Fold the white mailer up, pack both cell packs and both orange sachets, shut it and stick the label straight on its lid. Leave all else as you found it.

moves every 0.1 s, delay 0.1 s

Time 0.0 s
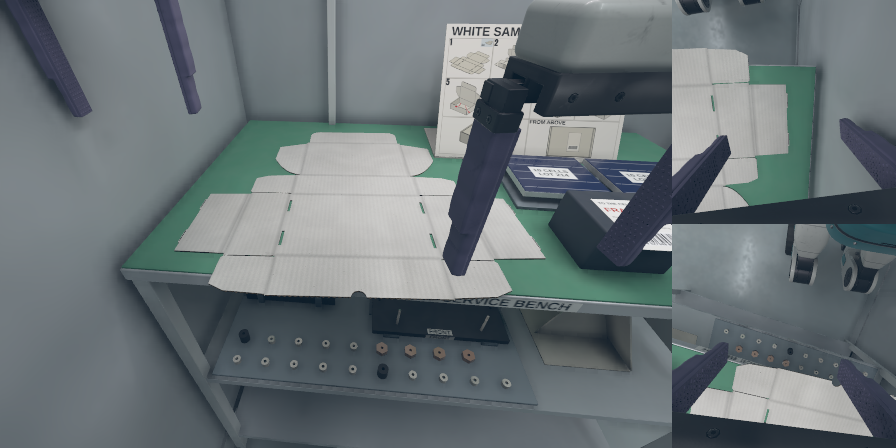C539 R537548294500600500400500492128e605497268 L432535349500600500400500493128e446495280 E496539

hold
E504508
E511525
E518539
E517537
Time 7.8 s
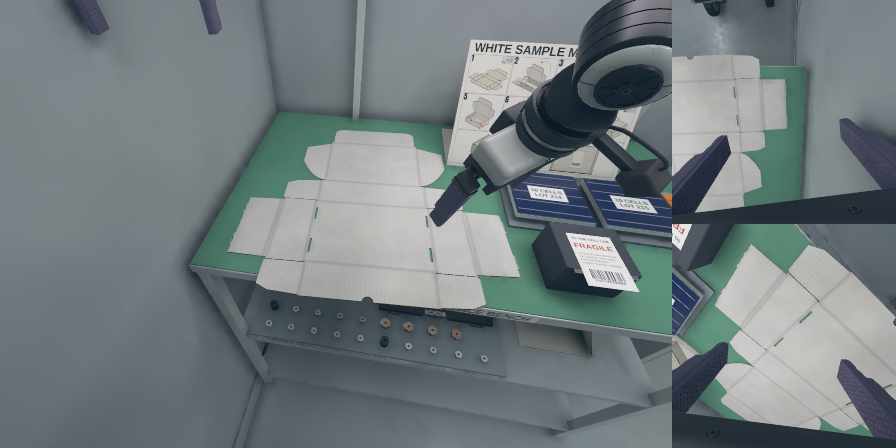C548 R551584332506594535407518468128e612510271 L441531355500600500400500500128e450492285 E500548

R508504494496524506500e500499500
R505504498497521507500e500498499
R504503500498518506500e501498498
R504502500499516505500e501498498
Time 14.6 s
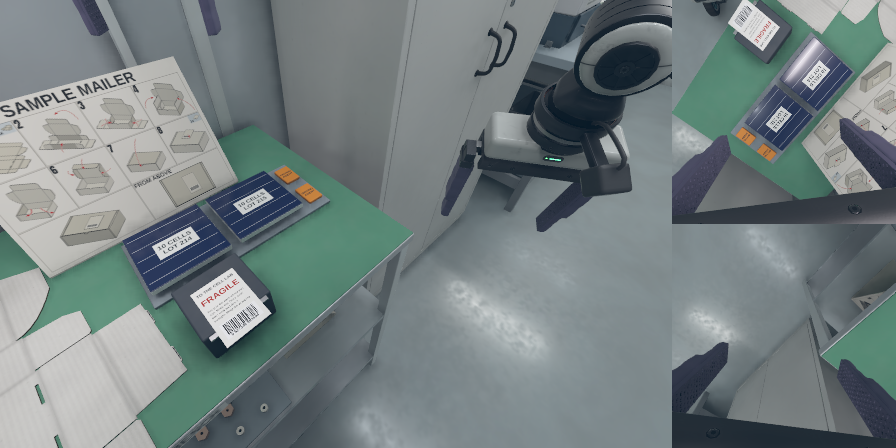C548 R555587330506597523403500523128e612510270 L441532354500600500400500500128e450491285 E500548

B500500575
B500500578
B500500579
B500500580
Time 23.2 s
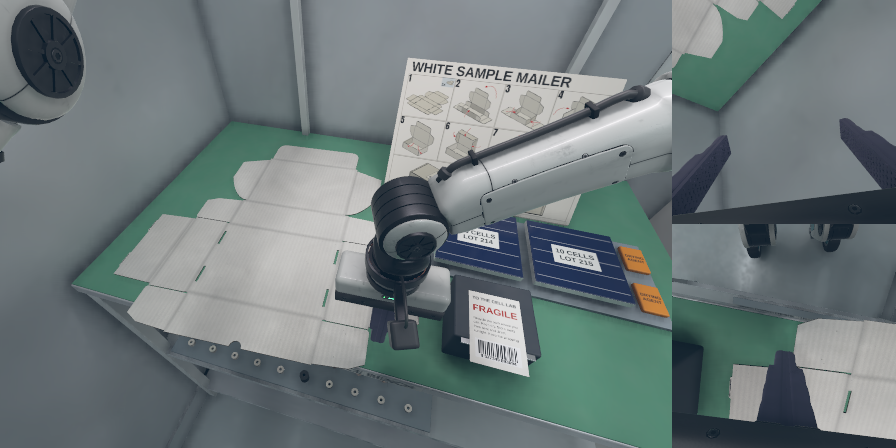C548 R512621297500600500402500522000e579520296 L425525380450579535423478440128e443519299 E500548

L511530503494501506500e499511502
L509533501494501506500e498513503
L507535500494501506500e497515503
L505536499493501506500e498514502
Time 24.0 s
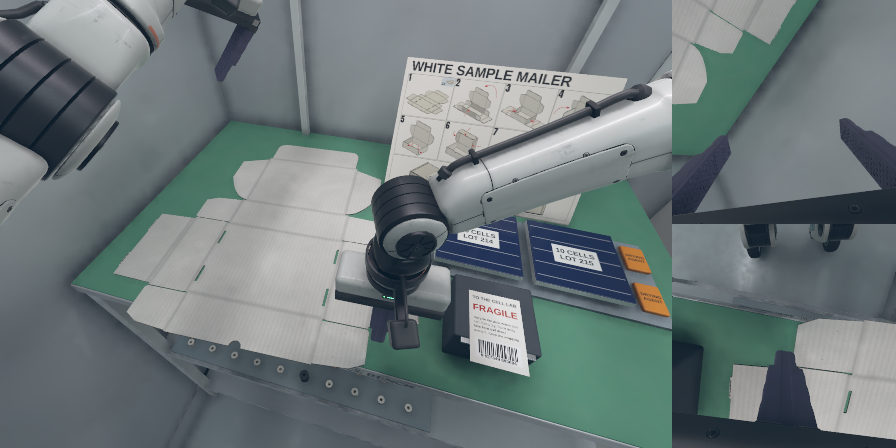C548 R512621297500600500402500522000e579520296 L430555380437574523427453450128e440531302 E500548

L493541499491506500500e481510500
L491542499491508497500e475510500
L491541499491510494500e470508499
Re499499500 L492537499492512491500e468506498
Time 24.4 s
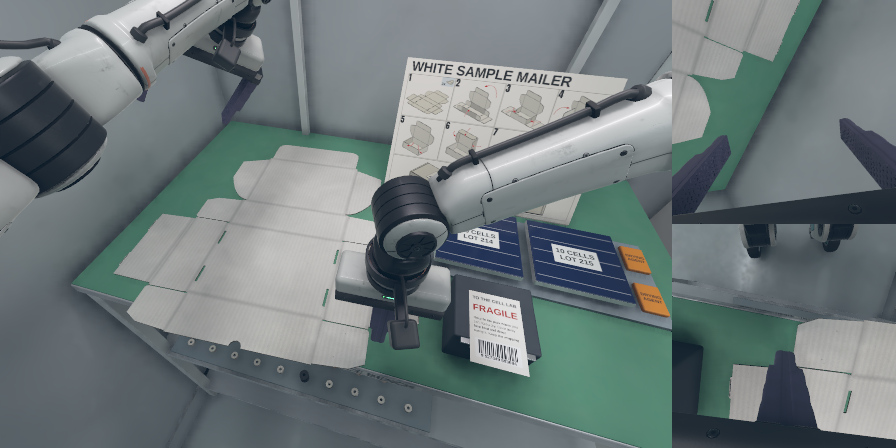C548 R512621297500600500402500522000e579520296 L427571379438576519424448462128e433534302 E500548

L495532499493513489500e465503495
L497527497494513487500e465502494
L500521496495513486500e465500492
Re502501500 L502516495496513487500e467500492
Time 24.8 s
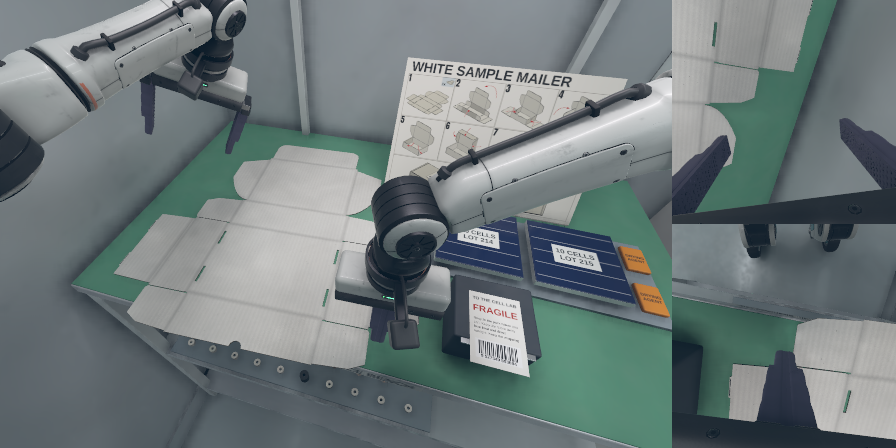C548 R512620297500600500402500522000e579519296 L425587378457588521410460486128e414536299 E500548

L504512493497512487500e470499490
Re500502500 L505510492497511488500e473500489
L506506492499510489500e476498490
L505506490499508490500e478500490
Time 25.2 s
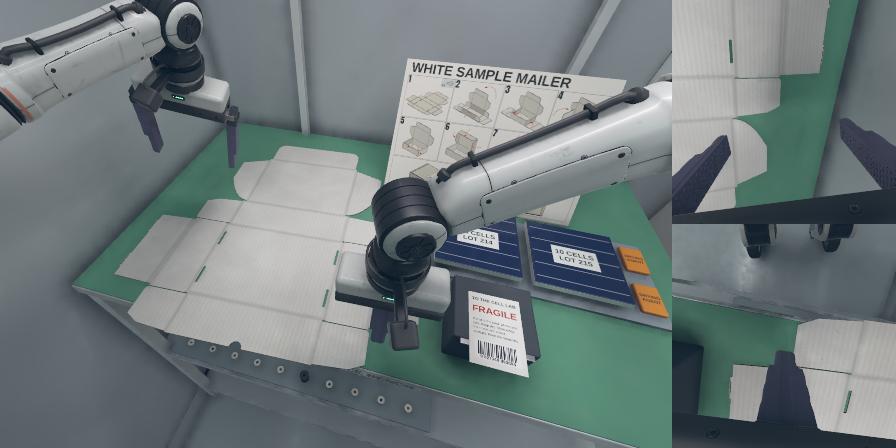C548 R512621297500600500402500522000e579520296 L427592375479595523403477504128e402536295 E500548

L505503491499507490500e480499489
L505502491499507491500e482498489
L505502491500506493500e485501492
Re498497501 L505501492500504494500e487500492
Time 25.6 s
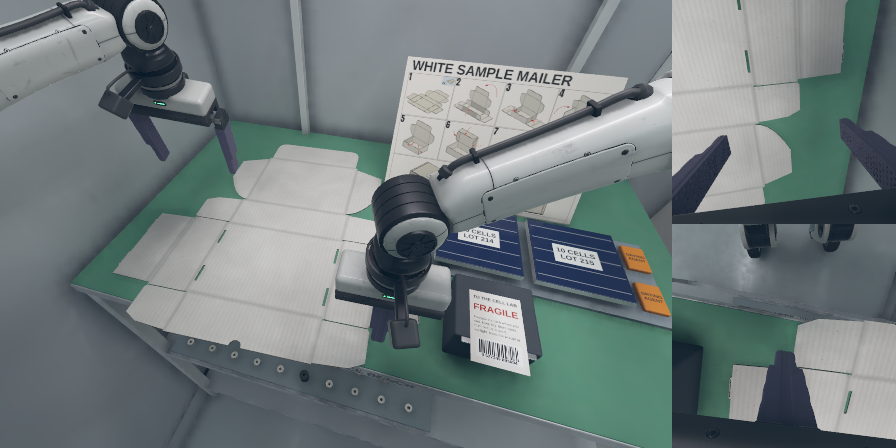C548 R512620297500600500402500522000e580519296 L429593371494597524402491515128e394535290 E500548

L504501492499504494500e489499492
L503501494500503495500e491499494
L503499496500502497500e495500497
L502500497500502498500e496501497
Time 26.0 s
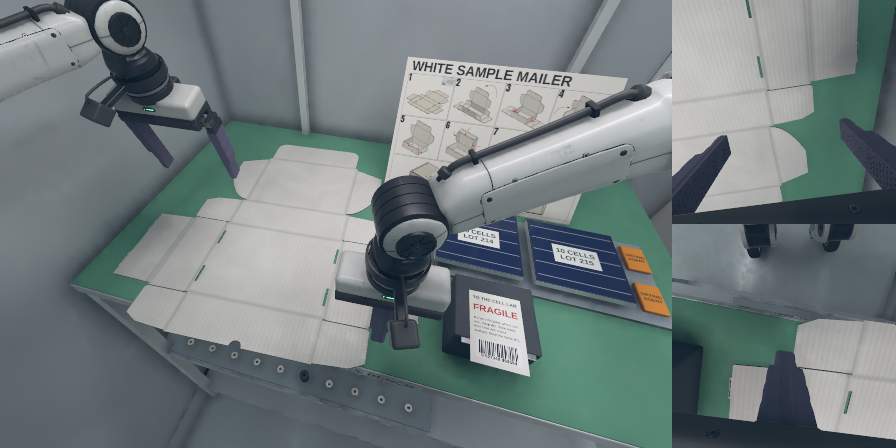C548 R512621297500600500402500522000e579519296 L431594368503597524402498521128e390535287 E500548

L501501498
hold
hold
hold
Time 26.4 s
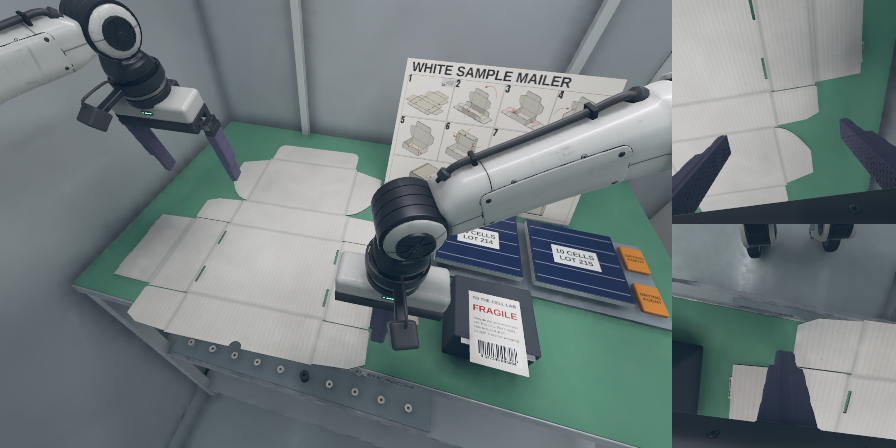C548 R512621297500600500402500522000e579520296 L431594367505597524402500522128e389536287 E500548

L485508504500500500460
L469517509499500500460
L463522510499499499460
L466523510500499499460
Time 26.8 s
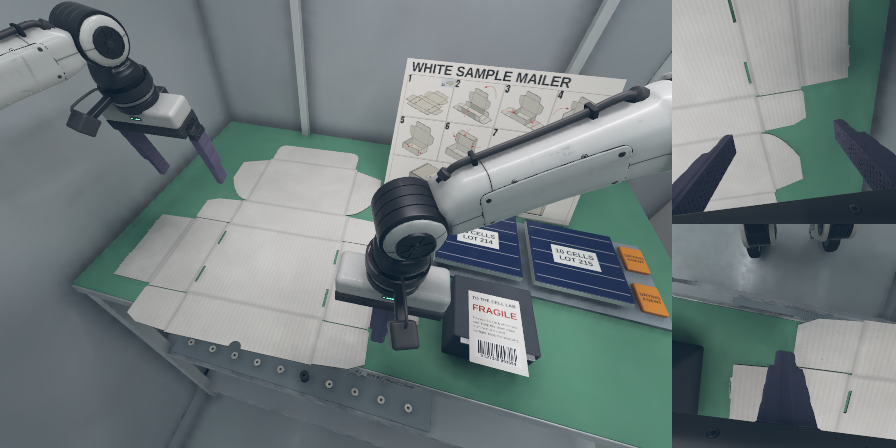C548 R512621297500600500402500522000e579520296 L422599370505597523402500522104e388538286 E500548

L472527508501500500460
L479533506501500501460
L488538503500500501460
L496537501500500500460e503513502
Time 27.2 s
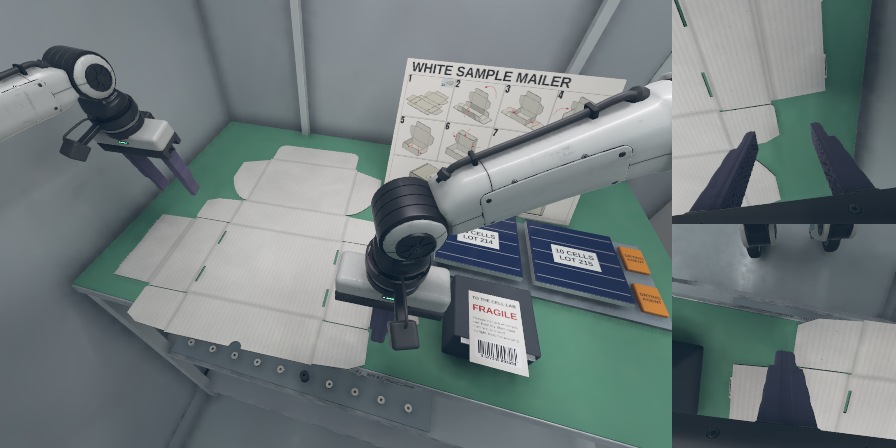C548 R512621297500600500402500522000e579520296 L411615373506597523402500522044e387545285 E500548

L500523500500500500460
L500507500501500500477
hold
hold
